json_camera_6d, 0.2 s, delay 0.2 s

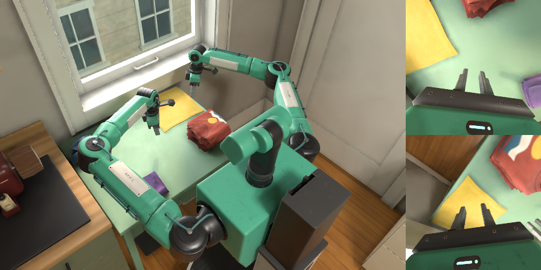R -51 -211 1590, -13 76 64, 1 65 -76, 36. L -208 -24 1459, 8 63 77, 10 77 -63, 28. Base. Camera 1912, 1 -67 -74
{"right": {"position": [-0.051, -0.211, 1.590], "rotation": [0.991, 0.098, 0.092, 0.007, 0.647, -0.763], "gripper": 0.036}, "left": {"position": [-0.208, -0.024, 1.459], "rotation": [0.991, -0.130, 0.000, 0.101, 0.767, -0.634], "gripper": 0.028}, "base": [0.000, 0.000, 0.000]}

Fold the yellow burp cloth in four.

{"right": {"position": [-0.039, -0.195, 1.609], "rotation": [0.962, -0.081, 0.261, 0.248, 0.658, -0.711], "gripper": 0.030}, "left": {"position": [-0.200, -0.051, 1.496], "rotation": [0.936, -0.322, 0.145, 0.341, 0.719, -0.606], "gripper": 0.028}, "base": [0.000, 0.000, 0.000]}
